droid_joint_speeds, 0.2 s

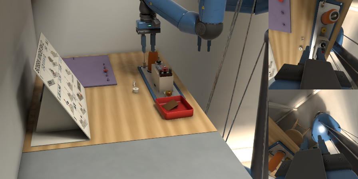R joints -10 -28 121 0 -93 80, 258 -186 911, 0 0 -100, -94 -34 0, 33. L joints -18 -3 112 0 -109 -32, 396 113 976, 0 0 -100, -77 -64 0, 28. Torso joints 831. Base. Camera -351 1471 1480, 47 -78 -41, -86 -51 -3

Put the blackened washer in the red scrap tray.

[0.00, 0.00, 0.00, 0.00, 0.00, 0.00, 0.65, -0.34, -0.18, 0.06, 0.00, 0.12, 0.34, 0.70, 0.000, 0.000, 0.000, 0.00]
